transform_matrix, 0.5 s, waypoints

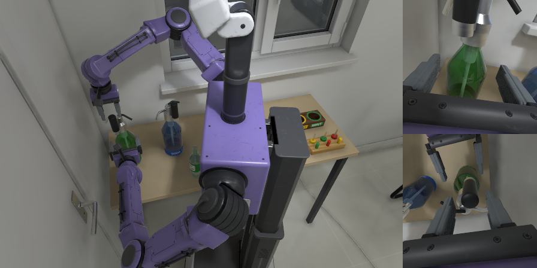R 509 -203 343, 0 0 -100, 94 35 0, 50. L 484 -193 196, 36 -92 -14, -93 -36 0, 94. Base. Camera 83 585 1075, 7 -69 -72, -100 -8 -2
right matrix: -0.345 0.939 0.003 0.509 0.939 0.345 -0.001 -0.203 -0.002 0.002 -1.000 0.343; gripper: 0.050
left matrix: 0.052 -0.931 0.361 0.484 -0.132 -0.365 -0.922 -0.193 0.990 0.001 -0.142 0.196; gripper: 0.094
base: 0.000 0.000 0.000

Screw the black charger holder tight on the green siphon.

right matrix: -0.345 0.939 0.003 0.419 0.939 0.345 -0.001 -0.202 -0.002 0.002 -1.000 0.388
left matrix: 0.053 -0.932 0.360 0.418 -0.133 -0.363 -0.922 -0.117 0.990 0.001 -0.143 0.309
